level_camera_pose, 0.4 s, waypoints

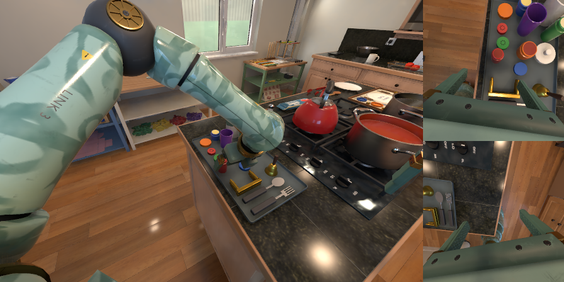R 403 265 144, 0 100 0, 76 0 -65, 110. L 71 382 358, -21 90 39, 92 5 38, 110. Base. Head 21 39. Camera 504, 0 63 78, 100 0 0
R601566286500600500576500435110 L518596340479590539592505538110 B500500500 E500500

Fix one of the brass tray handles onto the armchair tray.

L530602340472585544585500552110
